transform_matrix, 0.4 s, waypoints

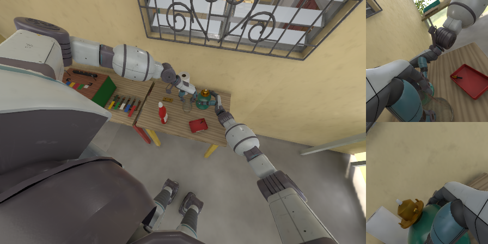R 725 205 83, 3 96 -28, 100 -4 -3, 97, tips 21 -6 154, 30 112 155, 6 110 155. L 594 279 145, 0 -1 -100, -59 81 0, 32, tips 22 -31 153, 34 -83 155, 9 -84 154. Base. Camera 132 33 833, 39 24 -89, 52 -85 0
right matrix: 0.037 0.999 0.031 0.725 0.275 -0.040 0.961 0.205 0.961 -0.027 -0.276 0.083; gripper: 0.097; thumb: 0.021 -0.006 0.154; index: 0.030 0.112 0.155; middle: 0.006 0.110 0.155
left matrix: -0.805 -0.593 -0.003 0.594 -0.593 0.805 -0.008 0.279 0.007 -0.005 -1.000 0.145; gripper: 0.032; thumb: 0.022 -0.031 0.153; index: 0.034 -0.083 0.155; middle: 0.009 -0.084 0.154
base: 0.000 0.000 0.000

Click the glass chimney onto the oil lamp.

right matrix: 0.026 0.999 0.035 0.724 0.270 -0.040 0.962 0.204 0.962 -0.016 -0.271 0.083; gripper: 0.082; thumb: 0.019 0.028 0.157; index: 0.030 0.081 0.152; middle: 0.007 0.094 0.153
left matrix: -0.794 -0.608 -0.002 0.598 -0.608 0.794 -0.008 0.277 0.007 -0.005 -1.000 0.195; gripper: 0.017; thumb: 0.025 -0.067 0.140; index: 0.031 -0.063 0.149; middle: 0.008 -0.064 0.147
